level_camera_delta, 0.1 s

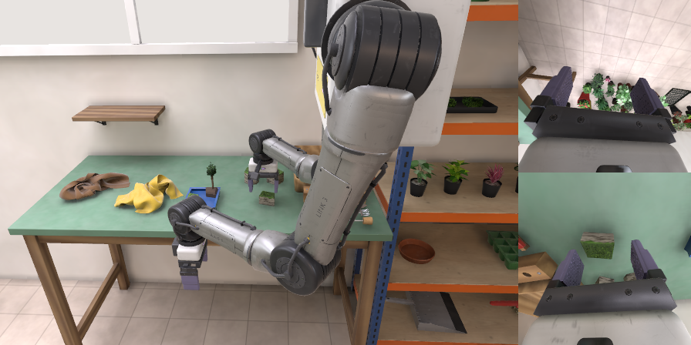R 4 640 1126, 0 100 0, -100 0 9, 77. L -175 656 726, 0 100 0, -7 0 -100, 94. Base. Camera 710, -1 46 89, 100 2 0

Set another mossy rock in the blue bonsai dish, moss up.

R510510502500500500500 L500500500500500500500
